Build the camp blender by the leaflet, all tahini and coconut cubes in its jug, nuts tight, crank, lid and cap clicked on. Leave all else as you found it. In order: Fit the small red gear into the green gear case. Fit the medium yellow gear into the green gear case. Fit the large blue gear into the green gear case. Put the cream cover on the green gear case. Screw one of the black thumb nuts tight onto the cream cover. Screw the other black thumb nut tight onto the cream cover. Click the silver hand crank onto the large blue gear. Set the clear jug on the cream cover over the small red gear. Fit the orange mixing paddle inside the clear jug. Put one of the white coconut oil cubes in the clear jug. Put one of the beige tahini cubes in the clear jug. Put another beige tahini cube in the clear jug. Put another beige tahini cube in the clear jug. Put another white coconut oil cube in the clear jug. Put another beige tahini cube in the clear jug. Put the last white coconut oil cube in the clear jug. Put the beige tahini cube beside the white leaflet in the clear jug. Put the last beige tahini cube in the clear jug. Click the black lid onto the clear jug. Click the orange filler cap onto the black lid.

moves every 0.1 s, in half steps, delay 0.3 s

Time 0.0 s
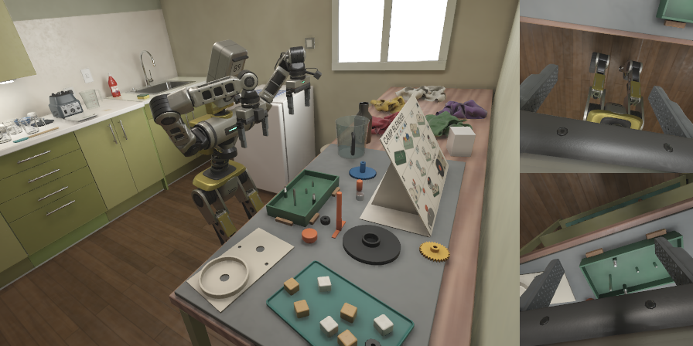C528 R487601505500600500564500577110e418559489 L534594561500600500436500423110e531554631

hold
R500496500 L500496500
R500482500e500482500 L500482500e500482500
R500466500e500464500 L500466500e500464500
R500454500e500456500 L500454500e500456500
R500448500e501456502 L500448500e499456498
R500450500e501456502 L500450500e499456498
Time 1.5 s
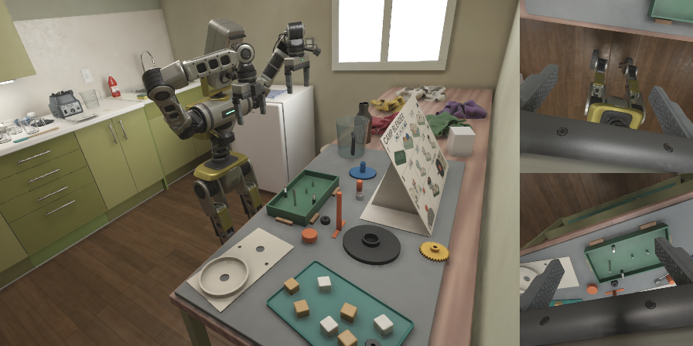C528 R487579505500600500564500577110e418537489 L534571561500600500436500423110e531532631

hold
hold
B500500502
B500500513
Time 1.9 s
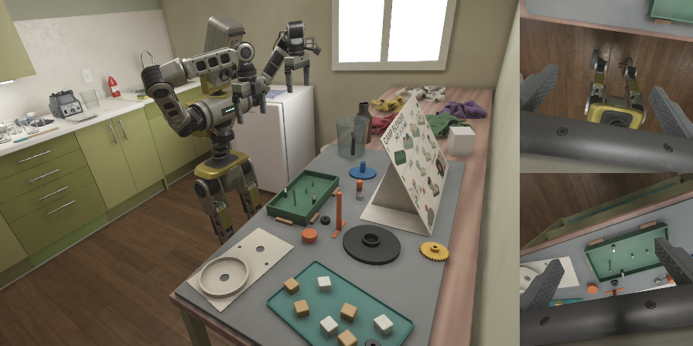C528 R487579505500600500564500577110e418537489 L534571561500600500436500423110e531531631

B500500531
L502500503 B500500548
R502500503 B500500558
B500500560
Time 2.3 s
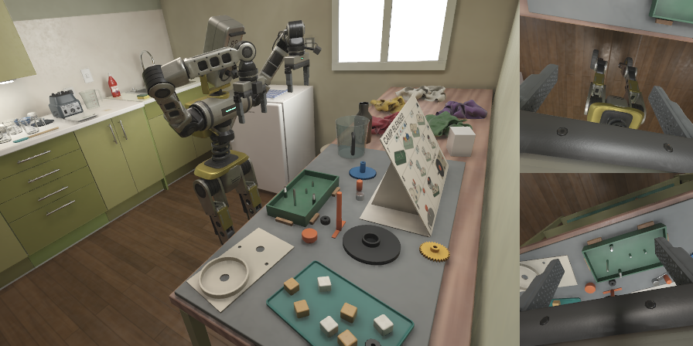C528 R489579506500600500562500579110e419537488 L534571563500600500438500422110e530531633

B500500556
B500500544
B500500527
B500500511
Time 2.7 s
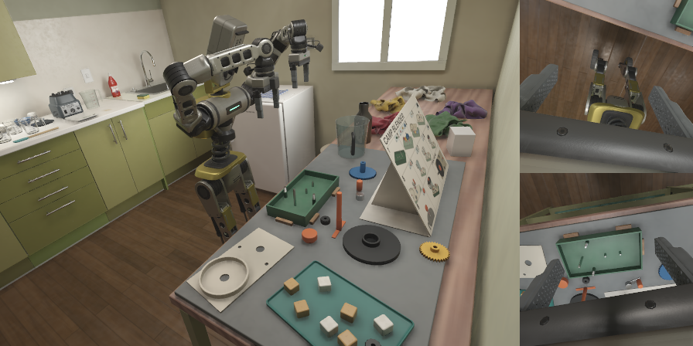C528 R503579516500600500548500588110e436537487 L539571580500600500452500412110e523531647

R498500497 L499500496 B502500507
B505500514
B508500526
R504500502 L502500503 B511500537
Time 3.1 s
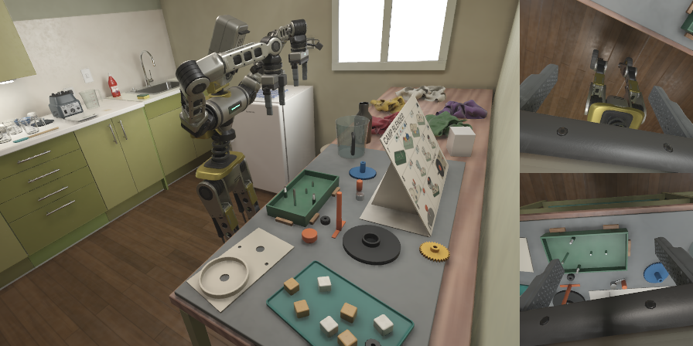C528 R509579521500600500541500591110e446537487 L539571588500600500459500409110e518531655

B513501545
R501500502 B515501553
R501500502 B517501560
L501500502 B520501567
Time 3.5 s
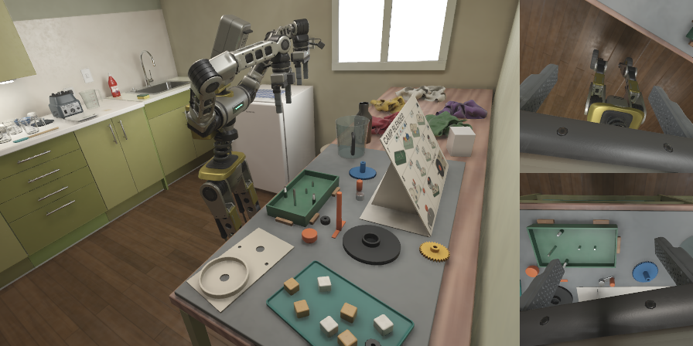C528 R520579527500600500531500595110e462537487 L543571596500600500469500405110e515531661

B521501572
R501500502 B522501576
L498500501 B523502578
B523502580
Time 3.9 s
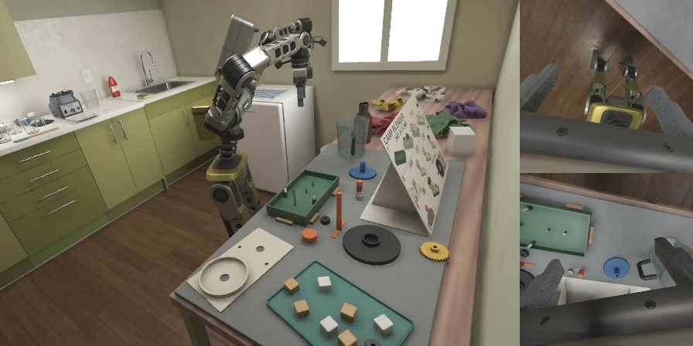C528 R537579539500600500515500599110e482537489 L548571612500600500485500401110e510531669

R501500502 B523502581
B523502580
B523502578
B522501575
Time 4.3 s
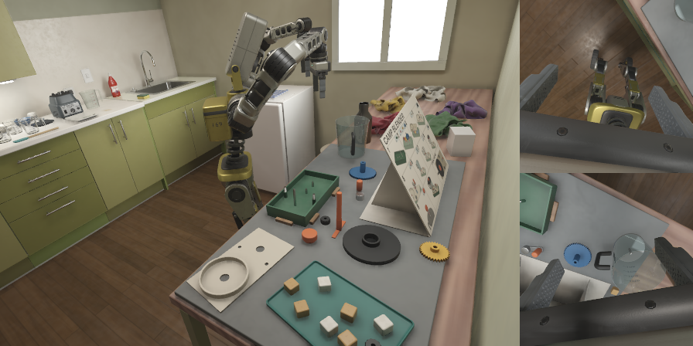C528 R558579565500600500488500599110e523537503 L550571637500600500512500401110e496531684

B520501570
B518501564
B517501558
R499500498 B515501551
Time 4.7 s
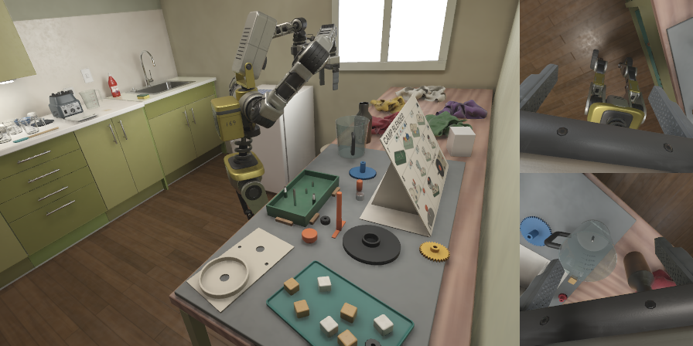C528 R571579590500600500466500594110e550537522 L546571658500600500534500406110e483531691

B512501542
B509500533
B507500524
L500500497 B504500514
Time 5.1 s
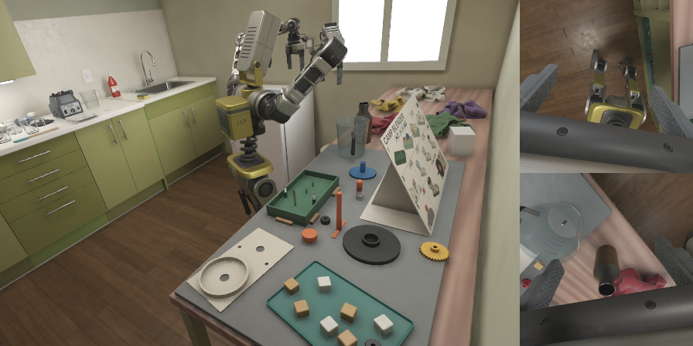C528 R576579608500600500451500587110e566537538 L540571672500600500549500413110e473531695

R500500497 L503500498
hold
hold
hold
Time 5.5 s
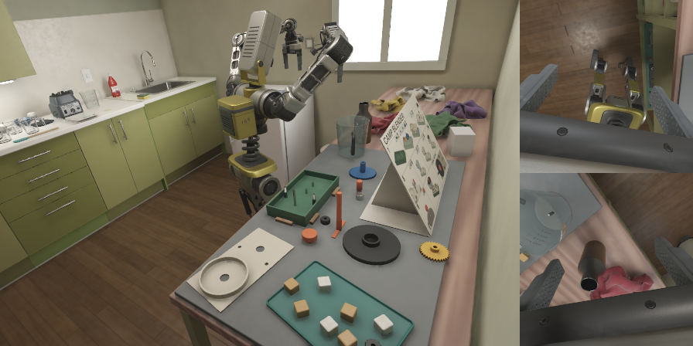C528 R577579614500600500447500585110e570537543 L538571676500600500553500415110e470531696

R501500502
hold
hold
R513498487500514500460
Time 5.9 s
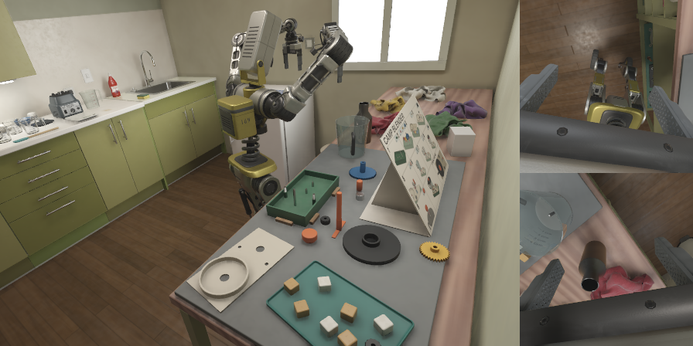C528 R577579614500600500447500585110e570537543 L538571676500600500553500415110e471531696

R532496473502530499460
R558494451502552499460
R576494432502572499464e494510449
R585494417503586498500e489512443
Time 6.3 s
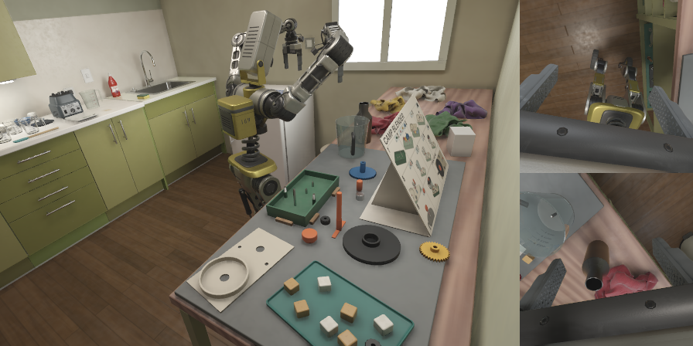C528 R580579611500600500456500590074e570538540 L538571676500600500553500415110e471531696

R586494409503592498500
R584496406503594498500e502532446
R582496403504594499500e505536451
R576498399504596499500e505540454
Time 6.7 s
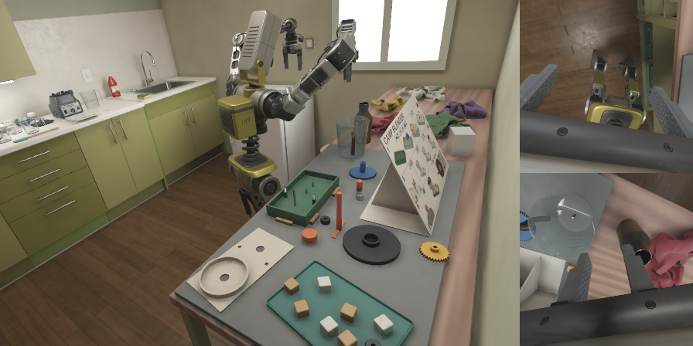C528 R597577594502600502516498599038e569541529 L538571676500600500553500415110e471531696

R571498395504598499500
R566498392504598499500e500536460
R562496390506598501500
R555498388507600500500
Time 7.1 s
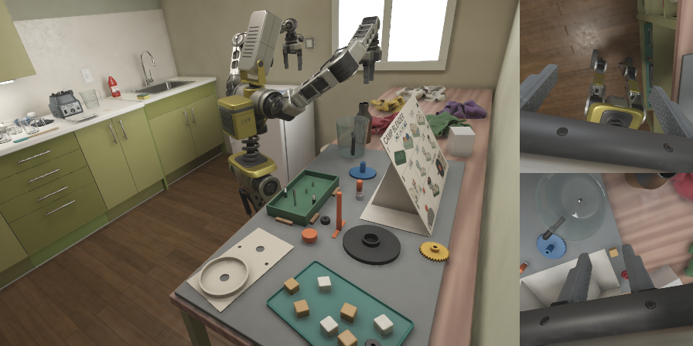C528 R614577572504600503577495563038e569549518 L538571676500600500553500415110e470531696

R550498384507600500500e495530471
R543496382508598501500
R539498380508598501500
R533496379508598501500
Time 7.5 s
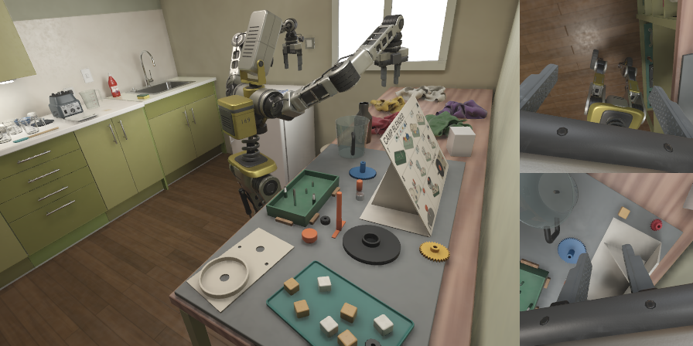C528 R625576551506600505600493503038e569554513 L538571676500600500553500415110e470531696

R527496377508596501500
R521500376510594503500
R517506377510594503500
R511522383510588503500
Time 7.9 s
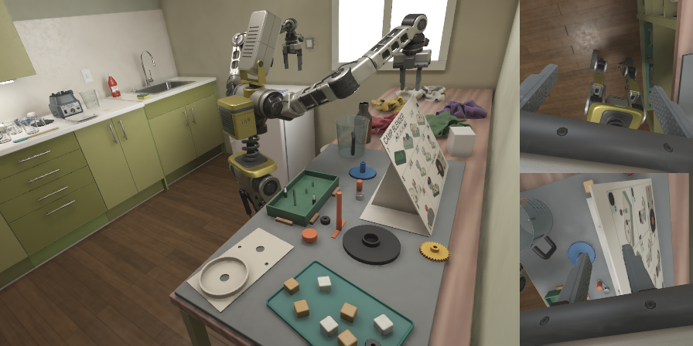C528 R633576524509599507575498434038e568559508 L538571676500600500553500415110e471531696

R508540391508580504500
R503560402507570502500e506534485
R503568418506558501500
R501558439506542501500
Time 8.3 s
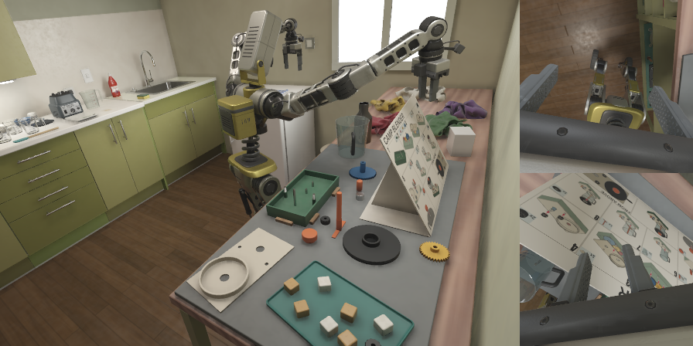C528 R635579498511599508517506402038e568559508 L538571676500600500553500415110e471531696

R500538460503528500500
R499518483500514500500
hold
hold
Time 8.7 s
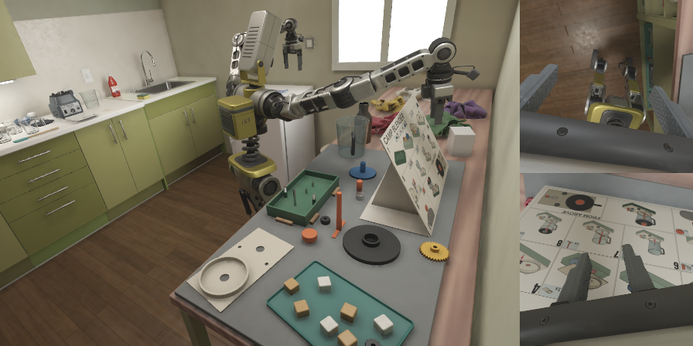C528 R635593482513599509476511404038e568567504 L538571676500600500553500415110e471531696

hold
R508492514496504498500
R517482532491510494500
R526472558483518491500
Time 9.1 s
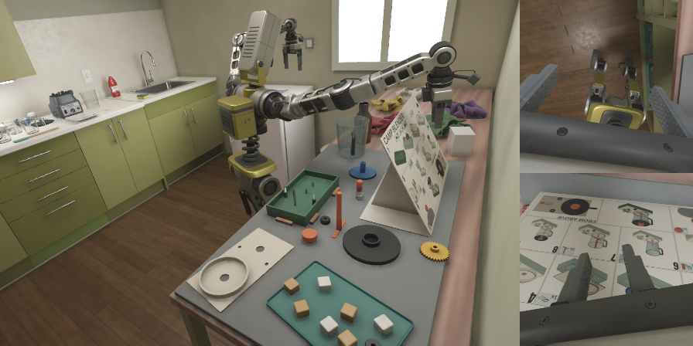C528 R635594481513599508475511404038e568567504 L538571676500600500553500415110e471531696

R535464579477526487500
R543460593474530482500
R546462600474532479500
R549468604475532477500
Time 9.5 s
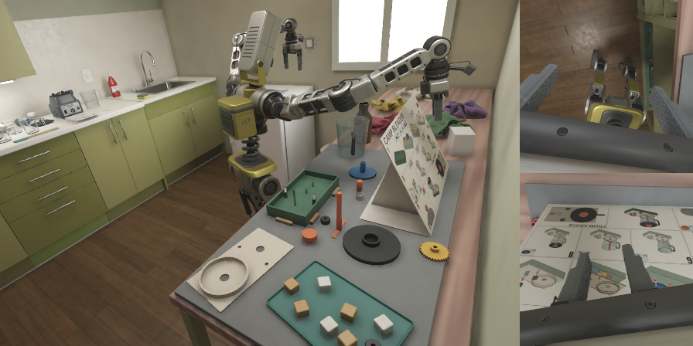C528 R641588492519598494463502407038e567568503 L538571676500600500553500415110e471531696

R549472604475532474500
R547478605474532472500
R547482605474532469500
R547488605477530467500
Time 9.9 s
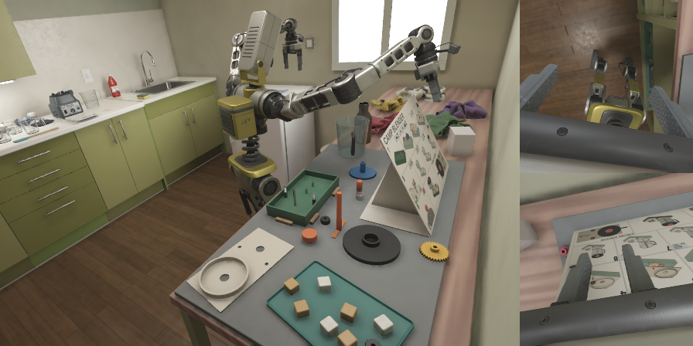C528 R650581512530591472444493417038e570564508 L538571676500600500553500415110e471531696

R545496602480526467500
R540520585483522471500
R530548565486516478500
R517576535492508486500
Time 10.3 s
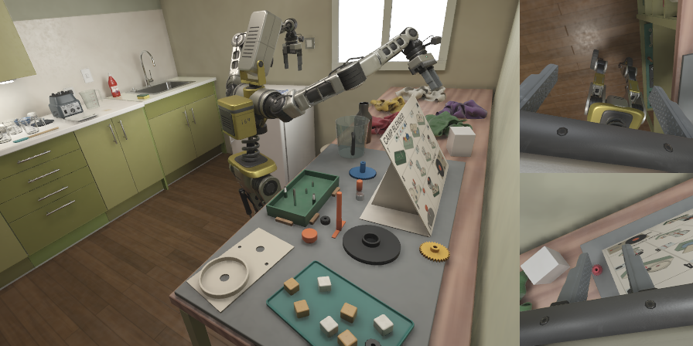C528 R660578534540576448425494434038e578557525 L538571676500600500553500415110e471531695

R507594515
R501604502500502497500
R500606500
R501604502
